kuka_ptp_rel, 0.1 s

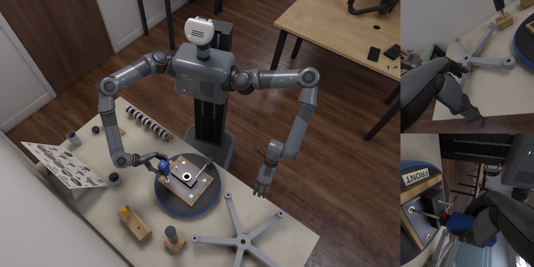R joints 86 54 -122 81 3 71 -21, 513 -61 230, 17 82 -54, -98 21 1, 35, tips 14 19 124, 26 71 124, 6 72 124, -15 72 121. L joints 62 118 -101 115 -93 14 -166, 420 426 201, -1 0 -100, -100 0 1, 96, tips 17 13 122, 29 -106 123, 6 -107 125, -18 -107 121. Torso joints 612. Base. Camera 1021 329 1516, -50 -18 -84, -33 94 -1

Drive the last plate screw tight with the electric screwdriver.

R: PTP_REL {A1 0.24, A2 0.26, A3 0.11, A4 0.43, A5 -0.09, A6 -0.12, A7 0.23}
R: GRIP(20.2)
R: SET_index({index_x 0.2, index_y -1.1, index_z -1.0})
L: PTP_REL {A1 0.01, A2 0.05, A3 0.03, A4 0.08, A5 -0.15, A6 0.03, A7 0.15}
